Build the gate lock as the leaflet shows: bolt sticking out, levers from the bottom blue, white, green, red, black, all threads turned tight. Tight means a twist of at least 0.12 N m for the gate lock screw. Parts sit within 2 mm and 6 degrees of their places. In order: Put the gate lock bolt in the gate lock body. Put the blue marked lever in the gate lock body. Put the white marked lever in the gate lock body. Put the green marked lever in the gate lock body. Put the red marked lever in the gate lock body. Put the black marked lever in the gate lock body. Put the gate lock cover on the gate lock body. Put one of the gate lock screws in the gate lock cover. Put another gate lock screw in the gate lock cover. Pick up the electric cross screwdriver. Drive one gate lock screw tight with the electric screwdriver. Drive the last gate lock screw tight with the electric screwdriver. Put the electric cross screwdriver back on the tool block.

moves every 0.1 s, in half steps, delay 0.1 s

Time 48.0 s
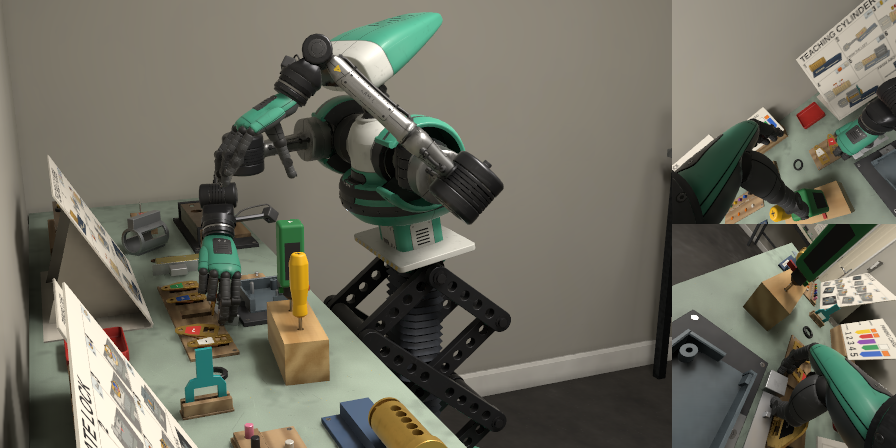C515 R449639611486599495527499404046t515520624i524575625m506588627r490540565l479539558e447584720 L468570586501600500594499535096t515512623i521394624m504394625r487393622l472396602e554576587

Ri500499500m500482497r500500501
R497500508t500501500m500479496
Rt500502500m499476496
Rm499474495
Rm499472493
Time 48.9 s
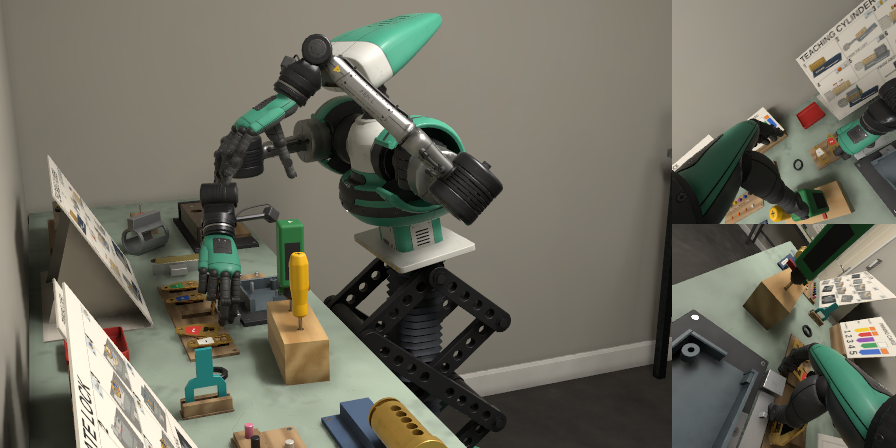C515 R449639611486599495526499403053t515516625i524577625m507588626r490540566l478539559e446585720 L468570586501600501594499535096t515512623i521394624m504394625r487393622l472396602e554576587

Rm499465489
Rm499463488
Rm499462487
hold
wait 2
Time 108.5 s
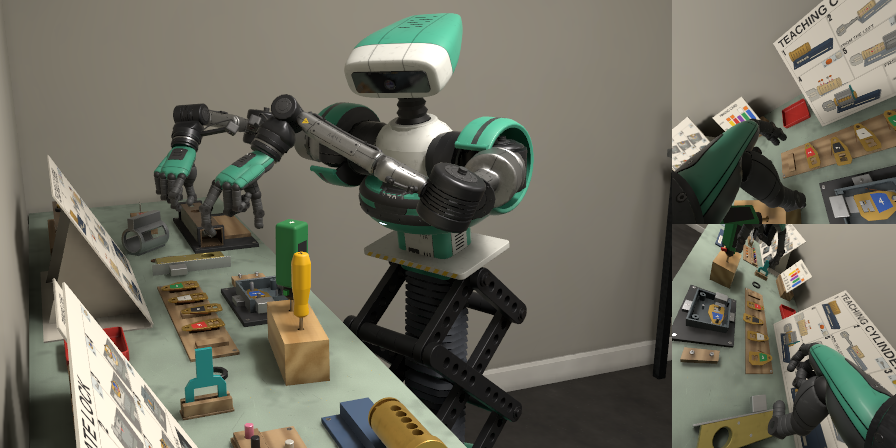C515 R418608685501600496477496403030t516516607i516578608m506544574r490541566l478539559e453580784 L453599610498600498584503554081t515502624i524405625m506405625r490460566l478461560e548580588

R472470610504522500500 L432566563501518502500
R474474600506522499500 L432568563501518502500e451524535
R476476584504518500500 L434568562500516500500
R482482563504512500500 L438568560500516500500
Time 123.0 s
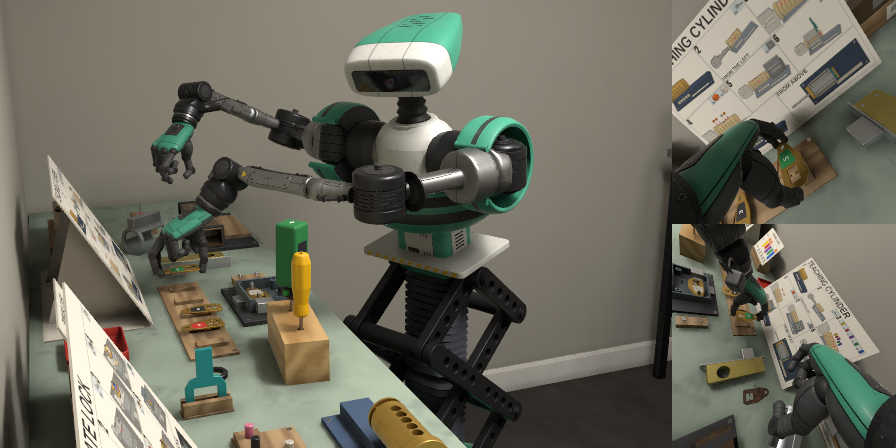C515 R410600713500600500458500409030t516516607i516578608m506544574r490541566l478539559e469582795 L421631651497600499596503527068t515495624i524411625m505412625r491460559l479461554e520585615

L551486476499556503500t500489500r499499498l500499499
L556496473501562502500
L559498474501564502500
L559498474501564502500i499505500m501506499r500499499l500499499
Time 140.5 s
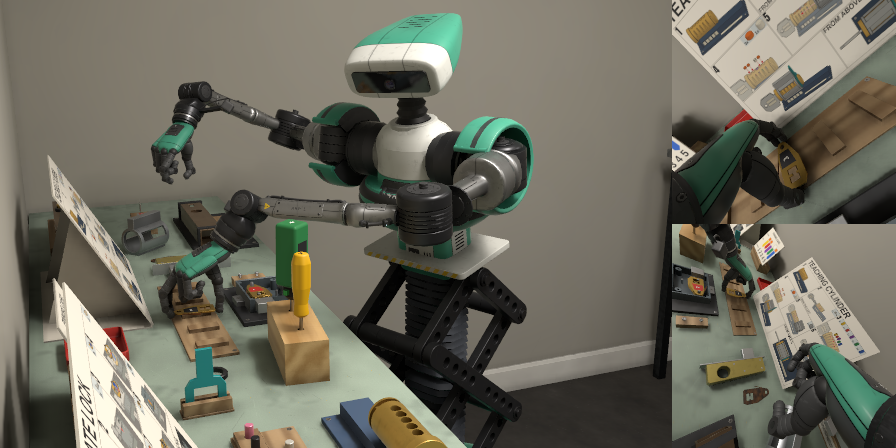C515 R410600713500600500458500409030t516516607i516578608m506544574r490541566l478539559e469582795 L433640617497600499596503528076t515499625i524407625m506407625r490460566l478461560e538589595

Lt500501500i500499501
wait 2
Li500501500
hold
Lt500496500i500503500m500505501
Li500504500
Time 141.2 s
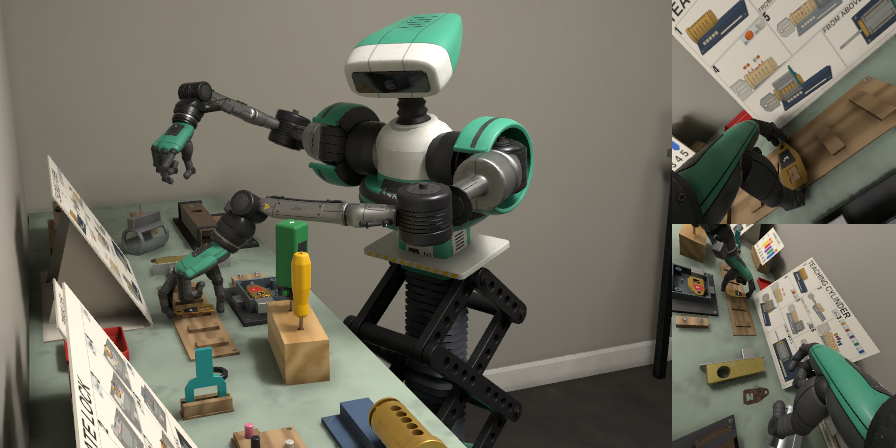C515 R410600713500600500458500409030t516516607i516578608m506544574r490541566l478539559e469582795 L433640617497600499596503528078t515500625i524407626m506407625r490460566l478461560e538589595

Li500504500m500505500
Lt500501500i500504500m500500499
Lt500497500i499500500m500501499l501500499
Lt501491500i499501500m500503500r500499498l501499498
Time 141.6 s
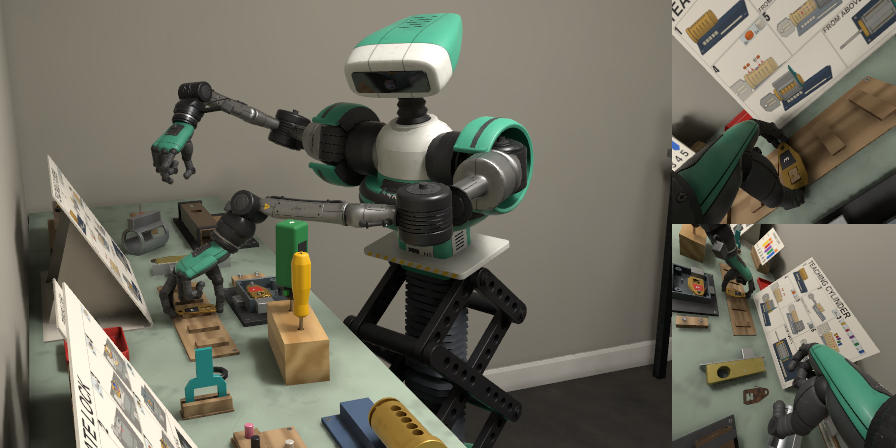C515 R410600713500600500458500409030t516516607i516578608m506544574r490541566l478539559e469582795 L433640617497600499596503528073t515499625i524411626m506411625r490460566l478461560e538589595

Lt501487500i500503500m500506500r500500497l501500497
Li500505500l501500497
L500492500t500489500i500508500m501508499r500500497l501500497
L500480500t500489500r500500497e499484498
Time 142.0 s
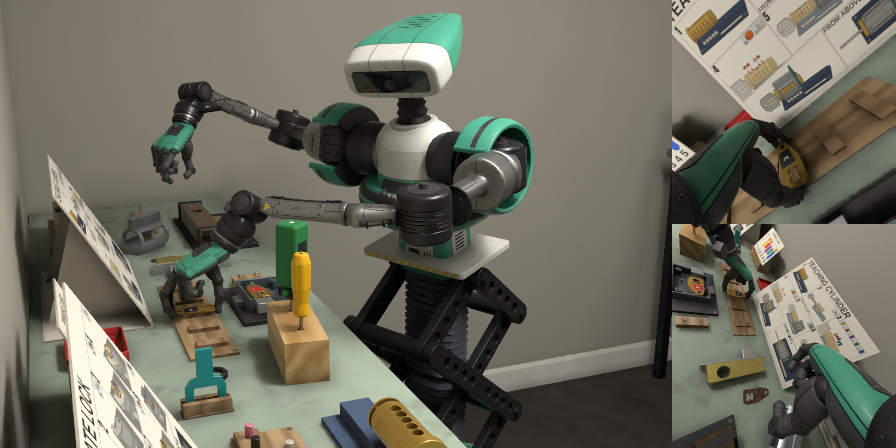C515 R410600713500600500458500409030t516516607i516578608m506544574r490541566l478539559e469582795 L433640617497600499596503528069t515495624i524410625m506411625r490460563l479461557e538589595

L503462501500504500500l500500498
L506448503500508500500r500500497l500500498
L514446508500520500500
L523456512500536500500r500499497l500499498
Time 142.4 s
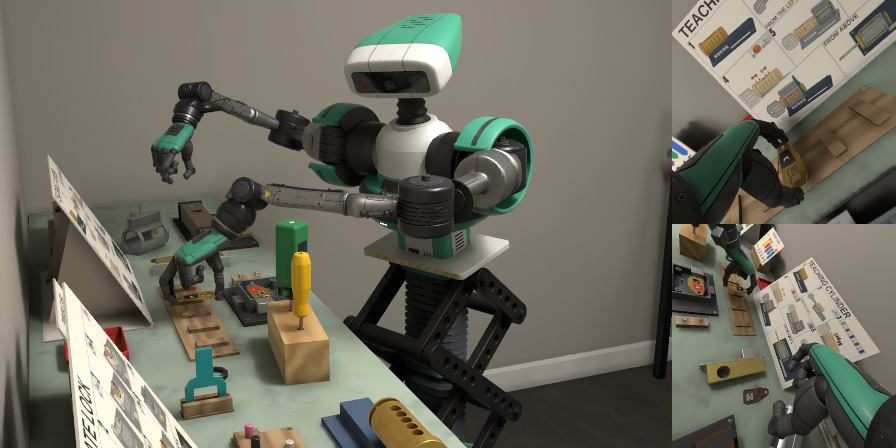C515 R410600713500600500458500409030t516516607i516578608m506544574r490541566l478539559e469583795 L434633618497600499597503524069t515495624i525411625m506412625r490460560l479461554e539586594

L533472518501550502500
L540488521501560502500
L544496526501566502500i498505500r500499498l500499499e535512480
L544498526501570502500
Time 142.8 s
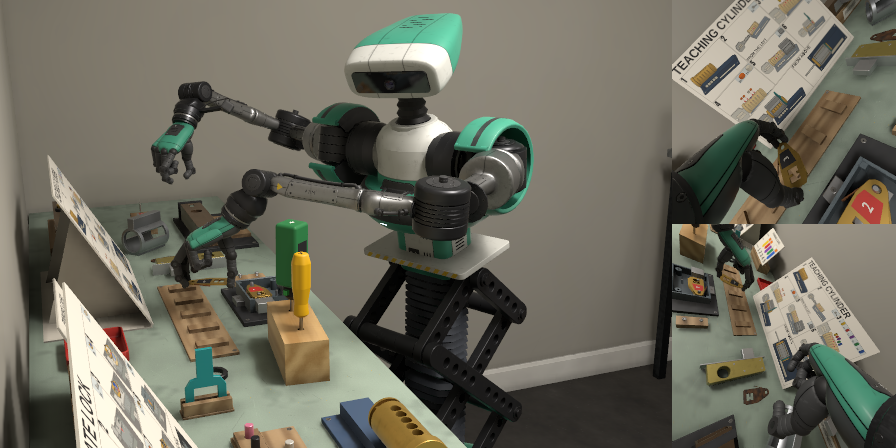C515 R411600713500600500458500409030t516516607i516578608m506544574r490541566l478539559e469583795 L440628622496600500599504489069t515495624i525411625m506412625r490459558l479460552e545585590

L542498527501570502500
L542502527503570501500r499498499l500499499
L543500524502570499500
L543500524502570499500
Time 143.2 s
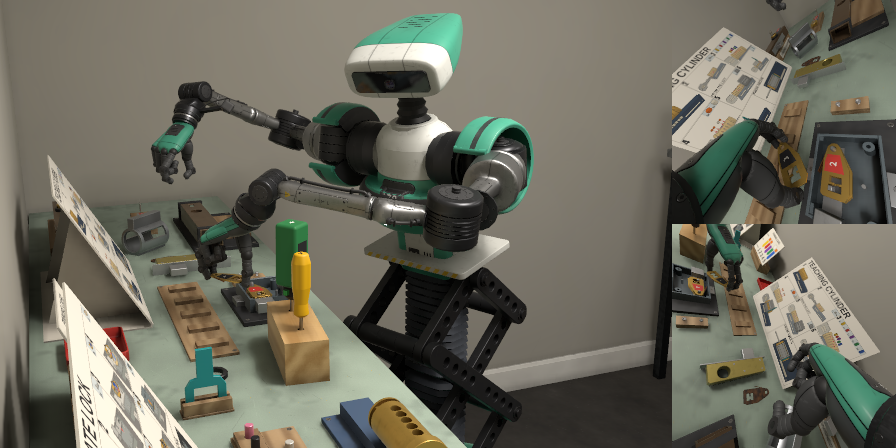C515 R411600713500600500458500409030t516516607i516578608m506544574r490541566l478539559e469582795 L449628627496600503583505444069t515495624i524411625m506412625r490458556l478458551e549589588

L542500525503568501500
L539502524503564501500e487512510
L534508520502554499500e483506510
L528518517501544497500
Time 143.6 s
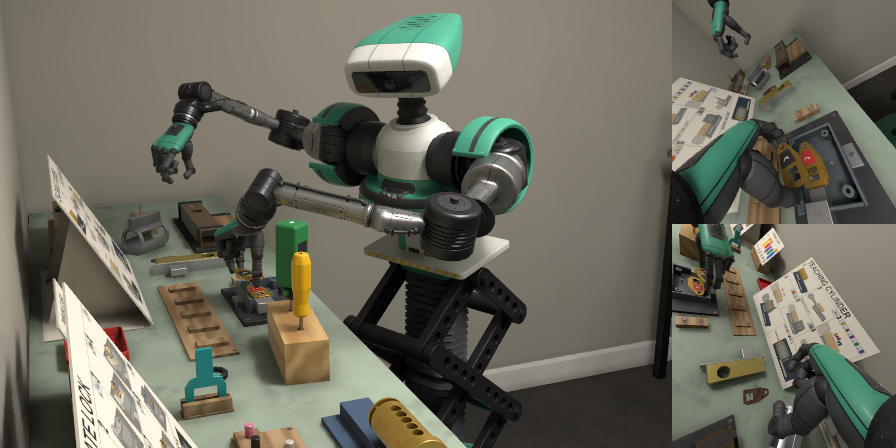C515 R410600713500600500458500409030t516516607i516578608m506544574r490541566l478539559e469582795 L457628632497600505550506413069t515495624i524411625m506412625r490457556l478458551e549593589

L518526511501528497500
L508526507500514500500
L504518503
L503510501
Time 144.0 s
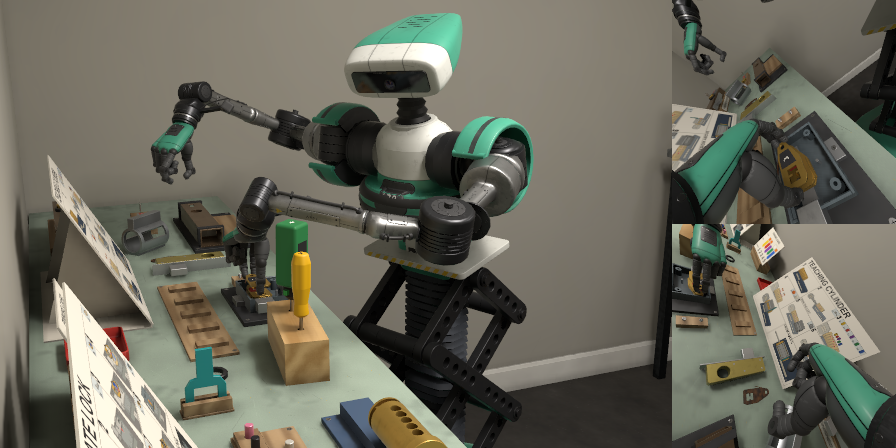C515 R410600713500600500458500409030t516516607i516578608m506544574r490541566l478539559e469582795 L460633634498600506534506406069t515495624i524411625m506412625r490457556l478458551e547595591

hold
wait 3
L500502500502500499500
L498506501503498498500
L498508501
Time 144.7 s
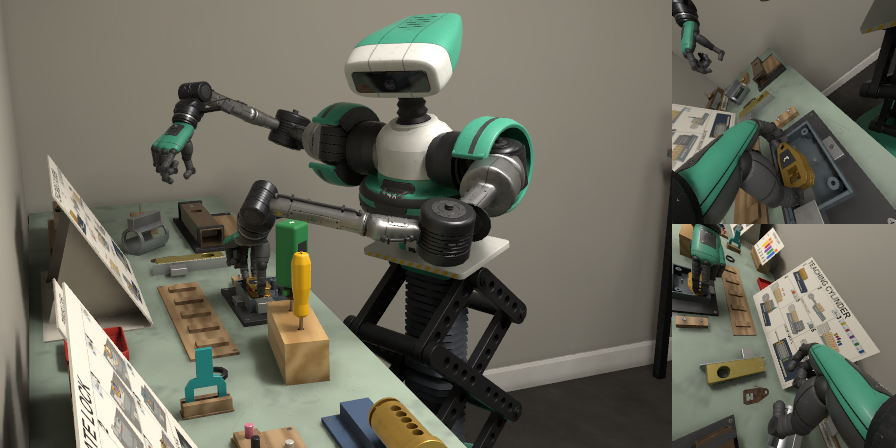C515 R410600713500600500458500409030t516516607i516578608m506544574r490541566l478539559e469582795 L460634634498600506534506406069t515495624i524411625m506412625r490457556l478458551e547596591

L498508501
L501506502
L501506502
L502506499
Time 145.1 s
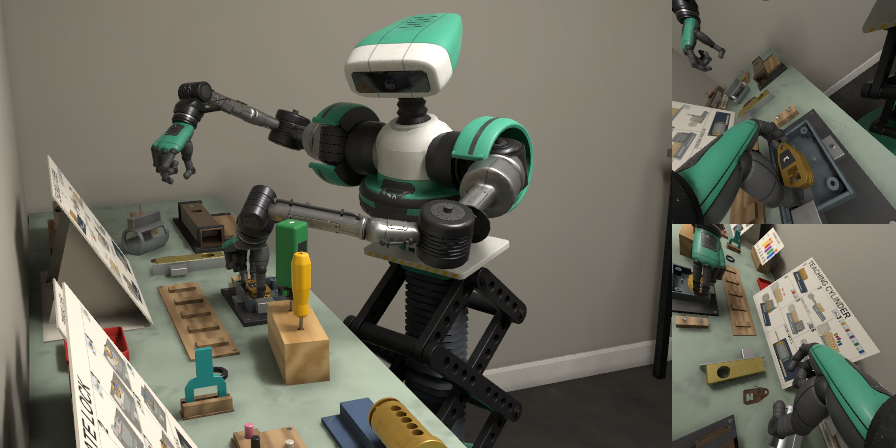C515 R410600713500600500458500409030t516516607i516578608m506544574r490541566l478539559e469582795 L460635634499600507535507407069t515496624i524411625m506412625r490457556l478458551e547597591

L500506500
hold
Lt500489500
Lm501505500
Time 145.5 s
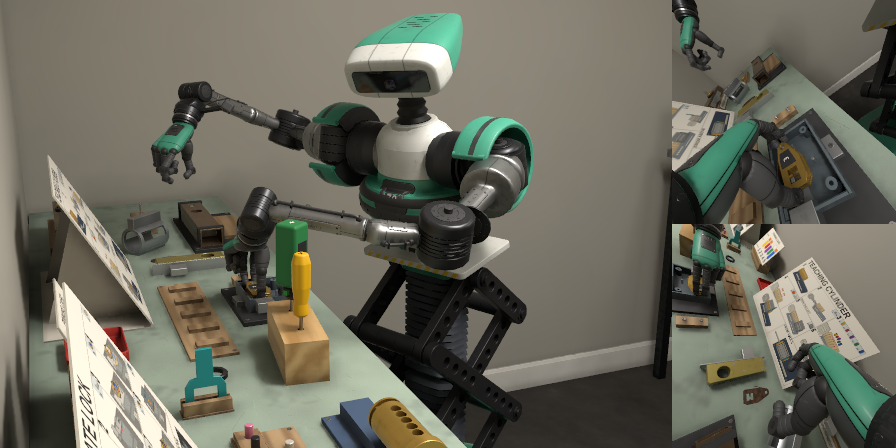C515 R411600713500600500458500409030t516516607i516578608m506544574r490541566l478539559e469582795 L460636634499600507535507407069t515496624i524411625m506412625r490457556l478458551e547598591

hold
hold
Lt500495500i499502500m500503500
Lt500501500i500501500m500500499
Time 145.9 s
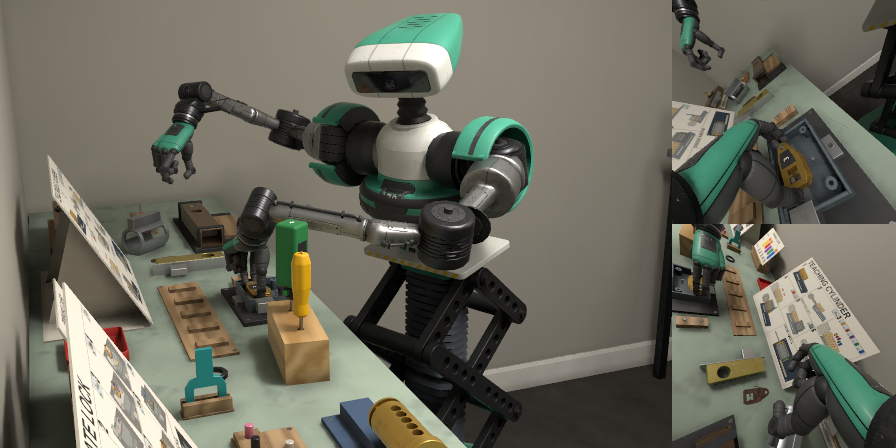C515 R411600713500600500458500409030t516516607i516578608m506544574r490541566l478539559e469582795 L460636634499600508535507407069t515496624i524411625m506412625r490457556l478458551e547598591

L500500500i500499500m500499500
L502498499t500501500i500498500m500498500
L502488499t500502500i500497500m500497500
L502476499t500503500i500496500m500496500
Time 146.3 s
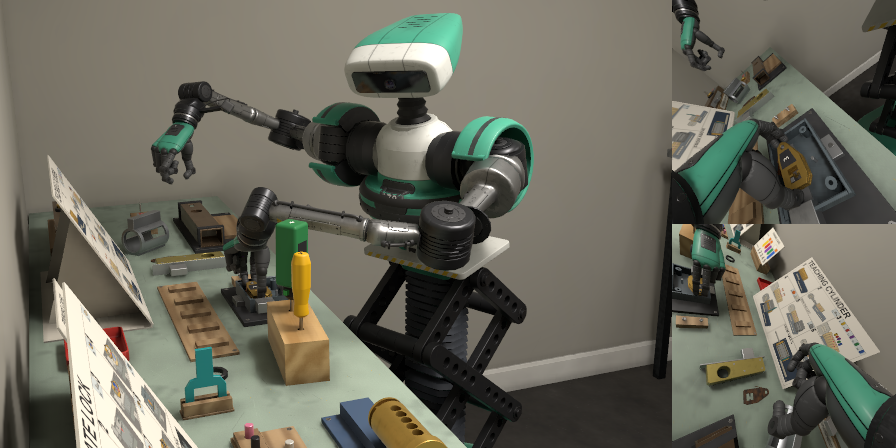C515 R410600713500600500458500409030t516516607i516578608m506544574r490541566l478539559e469582795 L460636634499600508535507407072t515498624i525410625m506411625r490457556l478458551e547598591

L508458498t500505500i499494500m501493500r500502504l500501503
L518446495t500503500i499496500m501495501r500501504
L541446486r500502507l501502506e533474477
L566454479l500501503
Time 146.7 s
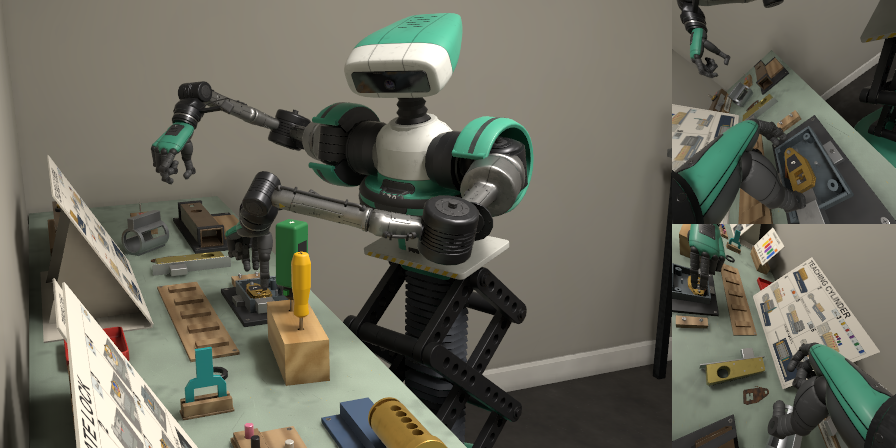C515 R410600713500600500458500409030t516516607i516578608m506544574r490541566l478539559e469582795 L462627633499600507535507407083t515502624i524404625m506404625r490458559l478459554e548595590

L586460473r500500504l500500503
L595460469i500501500r500500502l500500502
L597462468r500500502
L597462468e589484480
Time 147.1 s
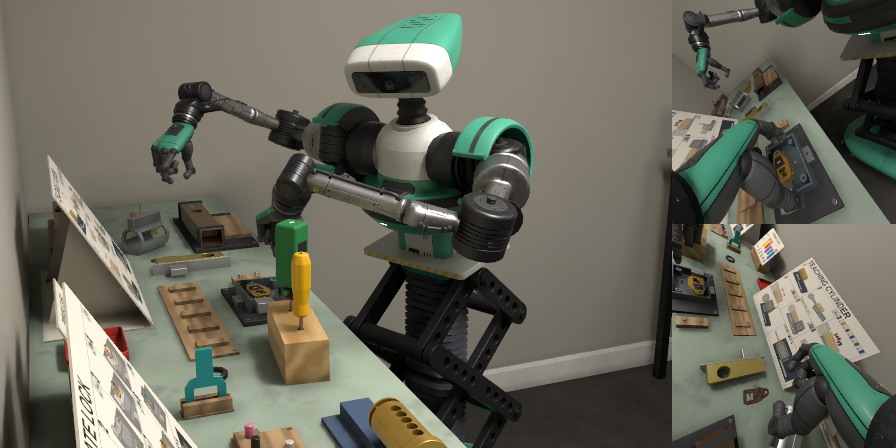C515 R411600713500600500458500409030t516516607i516578608m506544574r490541566l478539559e469583795 L479619628498600507535507407082t515502624i524405625m507404625r490459564l478460558e562592584

L595460469r500500502l501500501
L595460469
L593462470
L589464471l500501501
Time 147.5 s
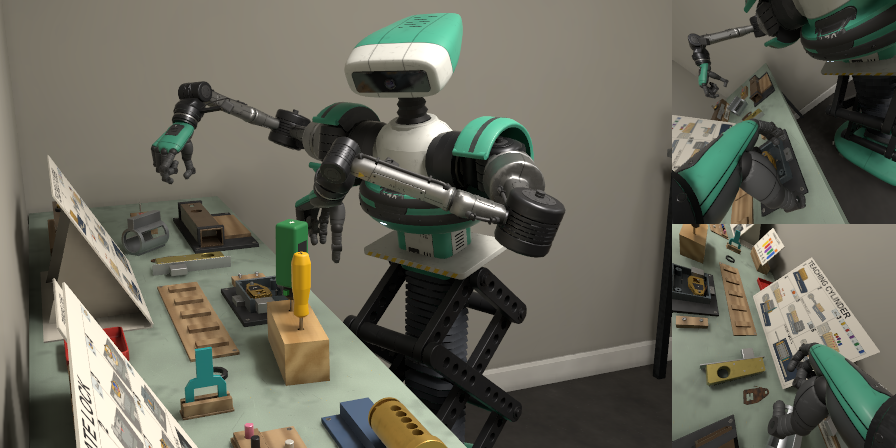C515 R411600713500600500458500409030t516516607i516578608m506544574r490541566l478539559e469582795 L498611622498600507535507407082t515502624i524405625m507404625r490459566l479460559e580589580

L574470477r500501500
L559476483
L542484488
L525490491
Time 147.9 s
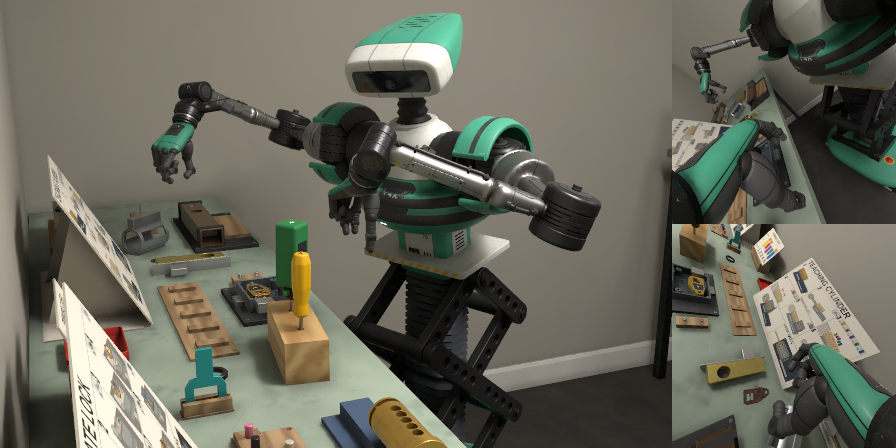C515 R411600713500600500458500409030t516516607i516578608m506544574r490541566l478539559e469582795 L512605617498600507535508407082t515502624i524405625m507404625r490460566l478461560e594587581

L511496496e510490501
L503498498
hold
hold
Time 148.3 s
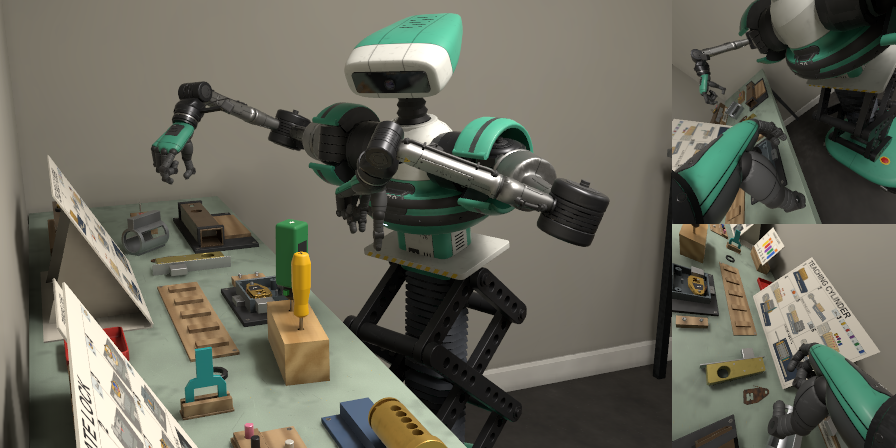C515 R410600713500600500458500409030t516516607i516578608m506544574r490541566l478539559e469583795 L514605616499600508535508407082t515502624i524405625m507404625r490460566l478461560e598586582

hold
B500502498
B500509493
B499520484
B499531475
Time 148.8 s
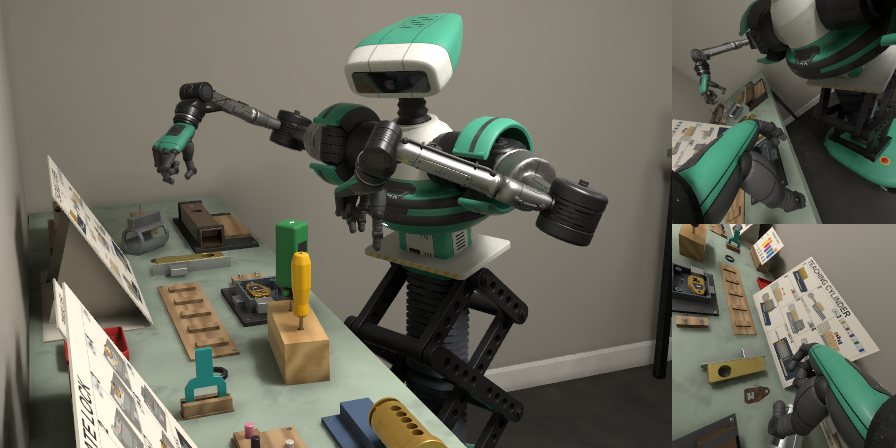C515 R411601714500600500457500410030t516516607i516578608m506544574r490541566l478539559e471583795 L514605616499600507534507406082t515502624i524405625m507404625r490460566l478461560e598586580

B500540467
R507496496 B500548460
B500555454
B500560450
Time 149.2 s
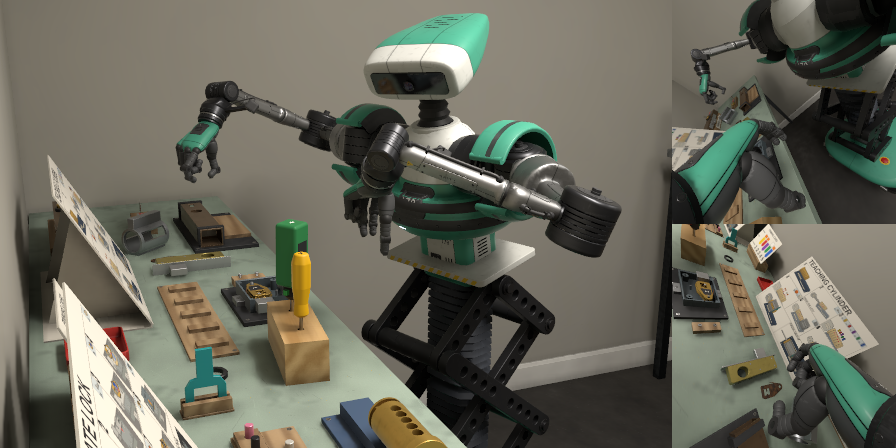C515 R426600715500600500448500414030t516516607i516578608m506544574r490541566l478539559e490583791 L518605608500600508525507403082t515502624i524405625m507404625r490460566l478461560e598586567

B501563447
B501565446
B501564447
B501562449
